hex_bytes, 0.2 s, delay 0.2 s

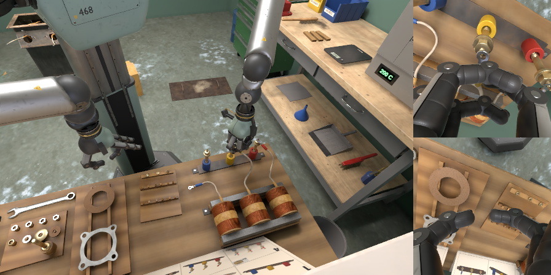R -304 605 396, 0 100 0, 74 0 67, 17, tips 0 -18 129, 23 101 131, 0 16 130, -23 103 129. L 135 639 477, 1 99 -16, 79 9 60, 4, tips 0 8 130, 23 22 97, 0 -13 132, -23 22 97. Base. Camera 762, 2 77 64, 100 -3 0

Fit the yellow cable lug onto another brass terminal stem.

7FC7F4804800800800DD680080080080080080080080080080080080080B7F98407B07FB829FFF800800800800800800800800800800800800800800800
